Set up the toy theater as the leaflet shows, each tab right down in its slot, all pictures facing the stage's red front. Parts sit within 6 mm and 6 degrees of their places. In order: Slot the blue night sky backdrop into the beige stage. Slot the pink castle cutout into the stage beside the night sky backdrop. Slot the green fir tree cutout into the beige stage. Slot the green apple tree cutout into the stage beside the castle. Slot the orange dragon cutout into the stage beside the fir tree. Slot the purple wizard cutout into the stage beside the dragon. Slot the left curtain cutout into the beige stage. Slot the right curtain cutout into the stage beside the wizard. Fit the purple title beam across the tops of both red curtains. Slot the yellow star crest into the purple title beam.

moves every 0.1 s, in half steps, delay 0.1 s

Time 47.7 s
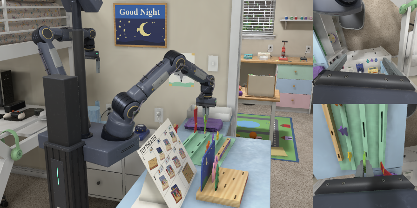C516 R569660737500600500408500540005e518566688 L396600784500600500415500552110e346540723

R493448399
R497456396
R500464394499498502500
R505468393
R508472393500498500500
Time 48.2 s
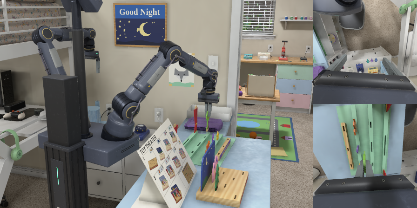C516 R569649710500600500408500539005e512554670 L396600784500600500415500552110e346540723

R512478392
R515484392
R516490390497498501500
R516492392
R516496390500498500500
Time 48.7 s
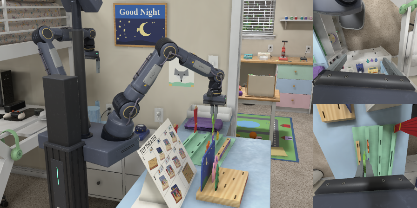C516 R573646682499600499407500538005e508551658 L396600784500600500415500552110e346540723

R515500387
R515502387
R511506390498498499500
R506510392
R500516389
